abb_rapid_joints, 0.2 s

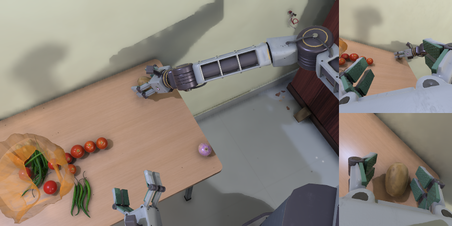R joints 76 56 -93 83 -137 44 62, 778 -417 37, 70 -14 -70, -21 -98 0, 84. L joints 17 3 -10 107 67 -56 173, 642 -3 216, 52 -85 -5, -64 -42 64, 111. Torso joints 251. Camera 458 270 1206, 14 -45 -88, -95 -31 0
T_ROB_R: MoveAbsJ [76.2,56.2,-93.1,82.6,-137.0,43.6,61.9], vmax, fine, tool0;
T_ROB_R: g_MoveTo 84.5;
T_ROB_L: MoveAbsJ [17.1,3.4,-10.5,106.9,67.2,-55.7,173.0], vmax, fine, tool0;
T_ROB_L: g_MoveTo 110.8;
Set_torso [251.4];

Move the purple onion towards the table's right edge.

T_ROB_R: MoveAbsJ [77.7,60.3,-91.9,89.8,-136.8,47.6,62.3], vmax, fine, tool0;
T_ROB_L: MoveAbsJ [17.0,3.5,-10.5,107.0,67.2,-55.7,173.0], vmax, fine, tool0;
